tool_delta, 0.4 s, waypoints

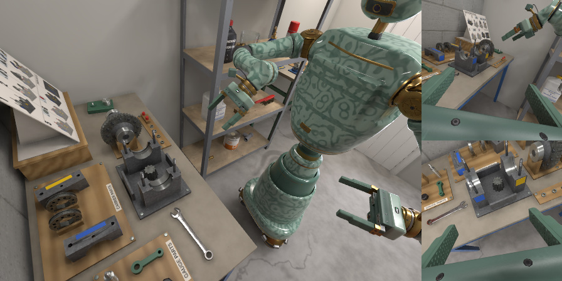R 73 413 572, -64 71 -30, -41 0 91, 110. L 408 431 286, -87 7 49, 49 -1 87, 110. Base. Camera 1501, 8 68 73, 99 -11 0

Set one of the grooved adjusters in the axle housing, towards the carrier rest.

R500500500 L500500500 B557470516
